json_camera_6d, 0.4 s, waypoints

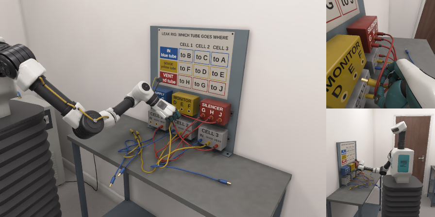R 59 49 1215, 39 58 72, 71 30 -63, 0, tips 17 36 106, 20 55 108, 6 45 62, -11 43 56, -22 42 51. Base. Camera 636, 1 -93 -36
{"arm": {"position": [0.059, 0.049, 1.215], "rotation": [0.584, -0.755, 0.298, 0.714, 0.302, -0.632], "gripper": 0.000, "thumb": [0.017, 0.036, 0.106], "index": [0.020, 0.055, 0.108], "middle": [0.006, 0.045, 0.062], "ring": [-0.011, 0.043, 0.056], "little": [-0.022, 0.042, 0.051]}, "base": [0.000, 0.000, 0.000]}

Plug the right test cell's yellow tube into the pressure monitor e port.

{"arm": {"position": [0.069, 0.048, 1.225], "rotation": [0.645, -0.719, 0.260, 0.657, 0.349, -0.668], "gripper": 0.001, "thumb": [0.019, 0.045, 0.101], "index": [0.021, 0.046, 0.103], "middle": [0.006, 0.045, 0.062], "ring": [-0.010, 0.043, 0.056], "little": [-0.021, 0.041, 0.051]}, "base": [0.000, 0.001, 0.000]}
